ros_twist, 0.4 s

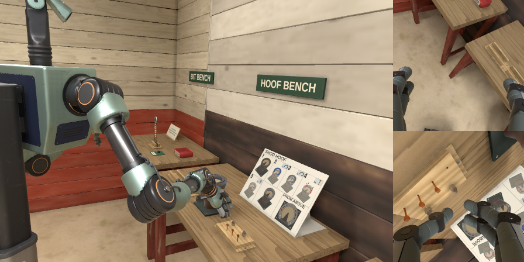R 489 -493 116, 61 -27 -74, 78 39 49, 14, tips 0 -16 145, 12 16 147, -12 15 146. L 545 234 280, 67 -1 -75, 27 -93 25, 126, tips 0 75 145, 12 -74 147, -12 -74 147. Base. Camera -456 -837 675, 86 46 -22, 48 -87 4

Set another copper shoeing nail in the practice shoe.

right_twist: {linear: {x: -0.019, y: -0.015, z: -0.050}, angular: {x: 0.03, y: -0.02, z: -0.03}}
right_gripper: {position: 0.014}
right_thumb: {thumb_x: 0.000, thumb_y: 0.000, thumb_z: 0.000}
right_index: {index_x: 0.000, index_y: 0.000, index_z: 0.000}
right_middle: {middle_x: 0.000, middle_y: 0.000, middle_z: 0.000}
left_twist: {linear: {x: 0.000, y: 0.000, z: 0.000}, angular: {x: 0.00, y: 0.00, z: 0.00}}
left_gripper: {position: 0.126}
left_thumb: {thumb_x: 0.000, thumb_y: 0.000, thumb_z: 0.000}
left_index: {index_x: 0.000, index_y: 0.000, index_z: 0.000}
left_middle: {middle_x: 0.000, middle_y: 0.000, middle_z: 0.000}
cmd_vel: {linear: {x: 0.000, y: 0.000}, angular: {z: 0.000}}
